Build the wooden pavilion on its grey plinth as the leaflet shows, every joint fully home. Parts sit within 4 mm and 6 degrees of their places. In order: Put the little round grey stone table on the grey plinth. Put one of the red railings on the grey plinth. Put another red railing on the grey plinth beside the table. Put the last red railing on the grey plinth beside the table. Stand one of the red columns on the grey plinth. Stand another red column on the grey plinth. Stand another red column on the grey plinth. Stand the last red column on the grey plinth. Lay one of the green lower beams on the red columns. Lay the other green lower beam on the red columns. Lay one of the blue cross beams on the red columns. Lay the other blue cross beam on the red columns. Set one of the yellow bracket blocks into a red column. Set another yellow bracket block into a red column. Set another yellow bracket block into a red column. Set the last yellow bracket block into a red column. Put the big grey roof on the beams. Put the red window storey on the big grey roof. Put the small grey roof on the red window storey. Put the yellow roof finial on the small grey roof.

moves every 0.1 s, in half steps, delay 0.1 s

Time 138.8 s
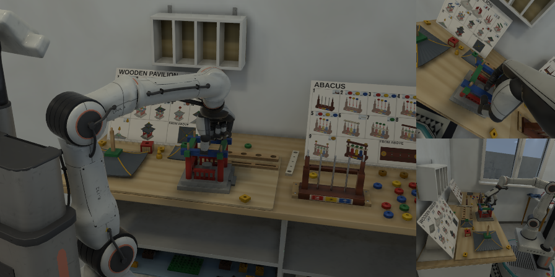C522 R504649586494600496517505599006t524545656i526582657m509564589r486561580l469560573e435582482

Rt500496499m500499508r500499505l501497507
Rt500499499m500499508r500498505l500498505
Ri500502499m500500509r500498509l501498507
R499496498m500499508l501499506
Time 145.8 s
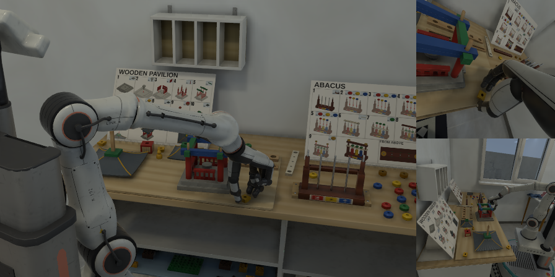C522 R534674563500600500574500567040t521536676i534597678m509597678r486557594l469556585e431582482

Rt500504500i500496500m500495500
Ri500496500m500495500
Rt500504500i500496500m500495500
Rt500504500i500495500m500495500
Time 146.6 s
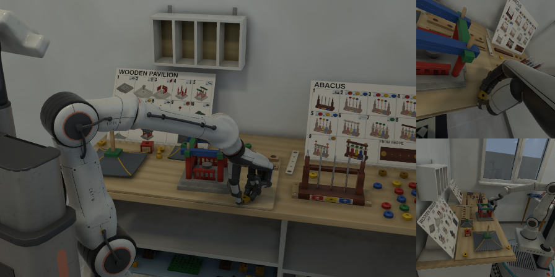C522 R534675563500600500574500567024t522540677i534586678m509584678r486557594l469556585e431582482

Rt500510497i499498499m500498498r500501497l501500498
Rt501515496i499496498m500496497r500500496l501501496
R500500500t501515496i499495498m500495497r500500496
R500484500t501515496i499493498m499493498r500500496l501501496
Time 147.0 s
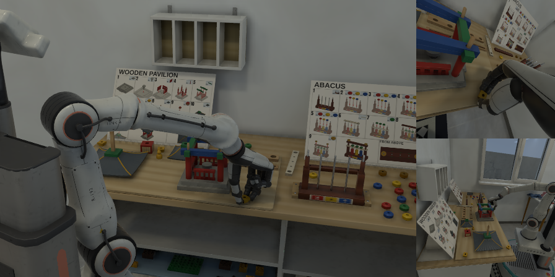C522 R534676563500600500574500567022t522541677i533585678m509584678r486557592l470556583e431582482

R498462501r500500496l501501496
R498438504500498500500r500500496
R496420509500494500500t501513497m500493497r500501496l500501497
R496406519500490500500r500501496l500501497
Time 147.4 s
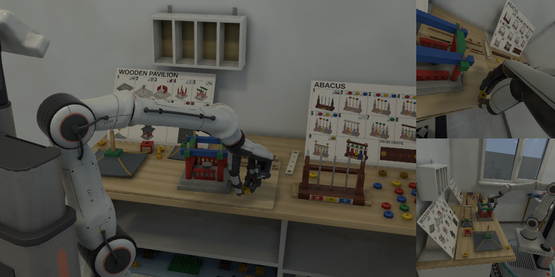C522 R534666563500600500573500568021t522543677i534586678m508584678r486557586l470557578e430582481

R491402531498486501500
R486408549498478501500r499501496l500501497
R483416563501472502500
R479436572501468502500
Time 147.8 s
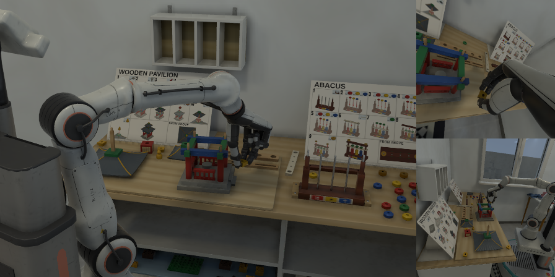C522 R532646572501600499564500577021t522542677i533585678m509584678r486558582l469559574e431582481

R476454579501464502500r500502498l500501498
R475466584501462502500
R476474586501462502500
R478482582501462502500
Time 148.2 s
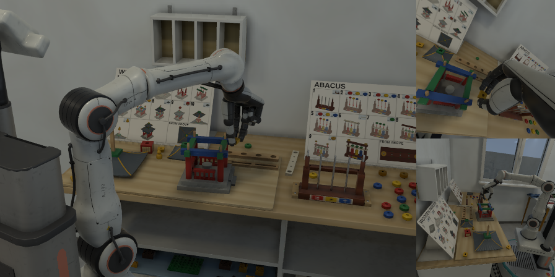C522 R527637586501600499545501589021t522542677i533585678m509584678r486560580l469560572e440581487

R478486578502464503500
R480490569502468503500
R483496556504474502500
R488502541503482501500
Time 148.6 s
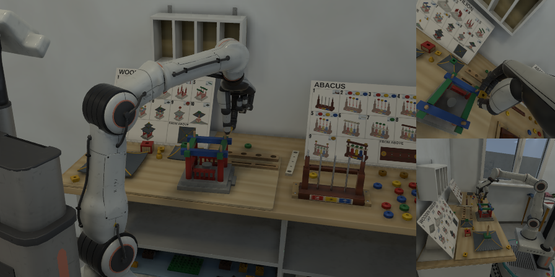C522 R522633604500600498518502598021t522542677i533585678m509584678r486560579l469560572e450582497

R492506524503490501500
R496504512
R499500503503498501500
hold
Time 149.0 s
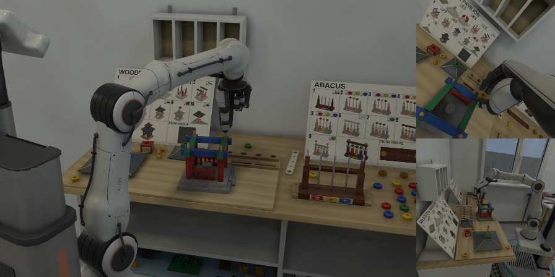C522 R521634609500600499511501599021t522542677i533585678m509584678r486560579l469560572e454583502

hold
R501504497
R500508496
R500510496
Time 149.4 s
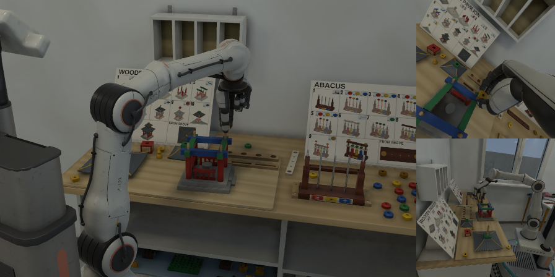C522 R521635609500600499510501599021t522542677i533585678m509584678r486560579l469560572e453582501

R499508498
R499506498
R499506498
R501506497
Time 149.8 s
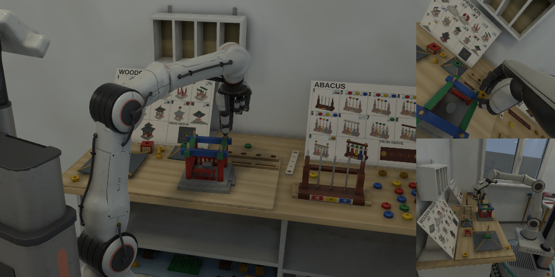C522 R521637609500600499510501599021t522542677i533585678m509584678r486560579l469560572e453582501

R501506497
hold
R499500498
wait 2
R499502498
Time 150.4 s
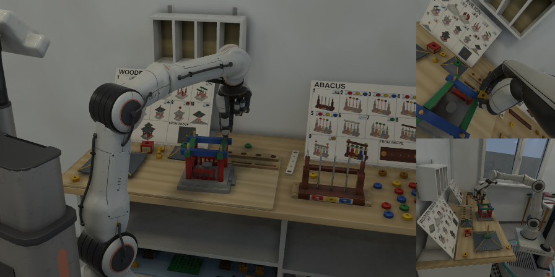C522 R521638609500600499510501599021t522542677i533585678m509584678r486560579l469560572e453582501

R499506498
R499510498
R499512498
R500510500
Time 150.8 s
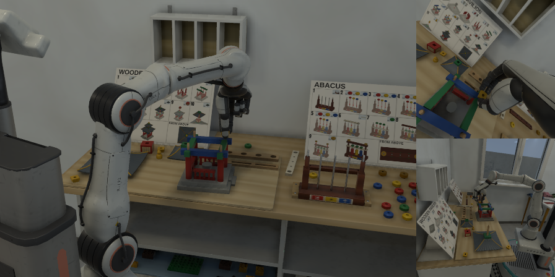C522 R521640609500600499510501599021t522542677i533585678m509584678r486560579l469560572e453582501

R500506500t501510498i499495499m500495498r500501500
R499504498t500503499i500498499m500498499
R499502498t500499500i500501500m500501500r500499500
Rt500499500i500502500r500499500
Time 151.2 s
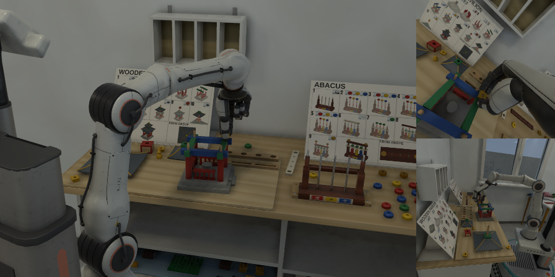C522 R521642609500600499510501599022t521542677i533585678m509584678r486560579l469560572e453582501

Rt500499500i500502500m500502500
Rt500498500i500503500m500503500
Rt500495500i500507500m500508500r500500502l500499502
Rt500495500i500508500m500510500r500499503
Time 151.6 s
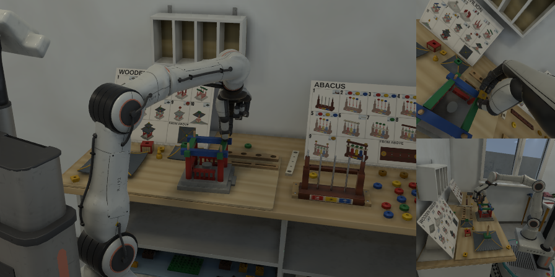C522 R521642609500600499510501599026t521540677i534588678m509587678r486559579l469560572e453582501

Rt500498500m500507500r500498508l501497507
Rt500501500r500499506l502496506
R497492499r500499504l501498507
R494480502r500500503l500500504
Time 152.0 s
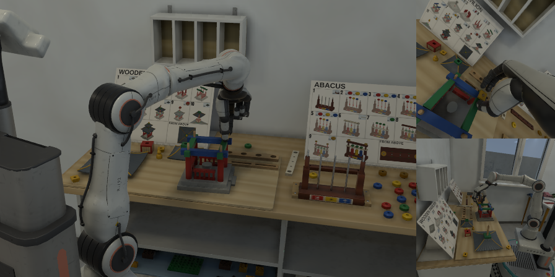C522 R521642609500600499510501599038t521536677i534595678m509596678r486558586l469556578e453582501

R485470510r499500503l500501504
R467468523500498500500r499500503l500500503
R451478538500496500500m500501500r500500503
R433492552500496500500r500500503l501499501
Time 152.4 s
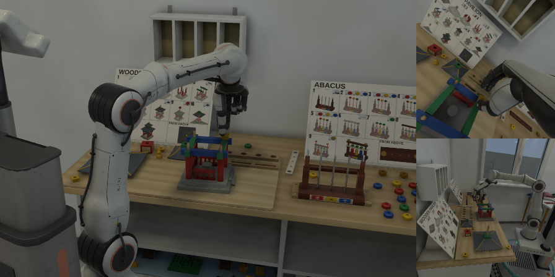C522 R519638611500600500510500599037t521537677i534596678m509596678r486558589l469556583e453582501

R424506560500496500500r500500503
R419516563500496500500
R421524562502496499500
R421528562503496501500
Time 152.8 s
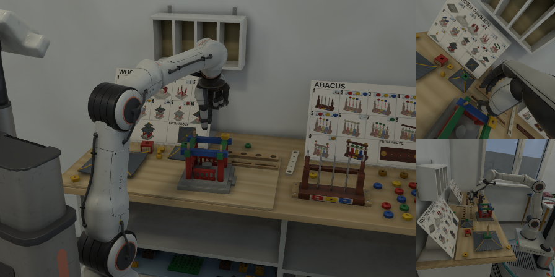C522 R502637624500600498507502600038t521537677i534596678m509596678r486557593l470555584e452583504

R422530561503496501500
R426532559503496501500
R425536557503496501500
R426538556503496501500
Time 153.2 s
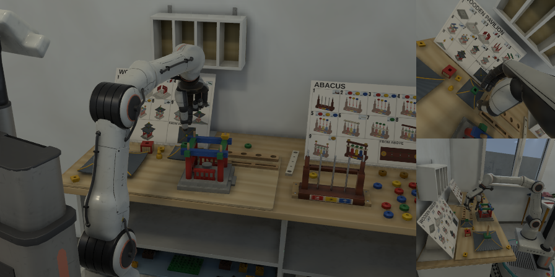C522 R485644638500600498504502600038t521537677i534596678m509596678r486557593l470555584e451584510

R426544556503496501500
R435550550503496501500
R445554544503496501500
R461552532
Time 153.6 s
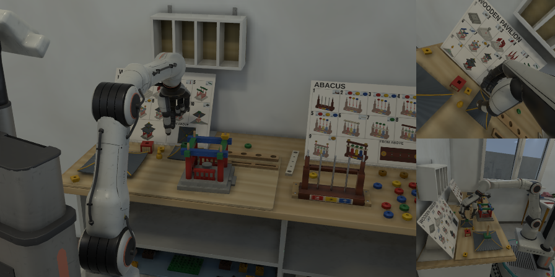C522 R471652649501600499501501600038t521537677i534596678m509597678r486557593l470555584e449586518

R474548519503498501500
R488536507
R498522501
R502508499
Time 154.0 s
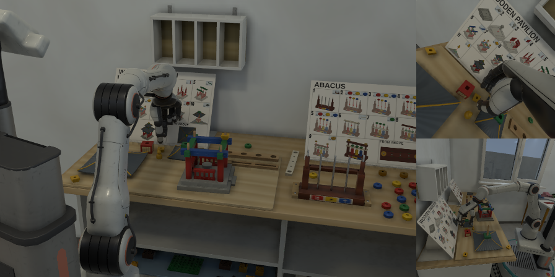C522 R463664655501600499499501600038t521537677i534596678m509597678r486557593l470555584e449588523

hold
hold
hold
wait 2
R502496496
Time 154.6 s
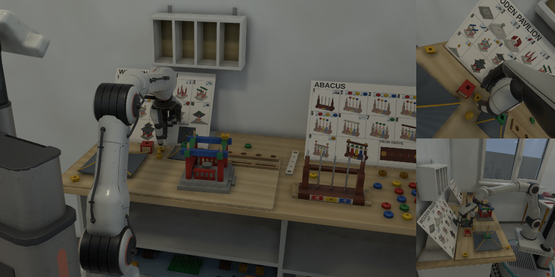C522 R463666655501600499499501600038t521537677i534596678m509597678r486557593l470555584e449588523

hold
R501496497
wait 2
R501504497500502500500
R501512497
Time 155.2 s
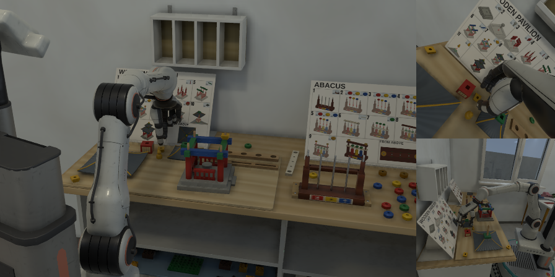C522 R463665655501600499499501600038t521537677i534596678m509597678r486557593l470555584e449587522

R501524497
R501532497
R501534497
R499526498t500505500i500497500m500496500
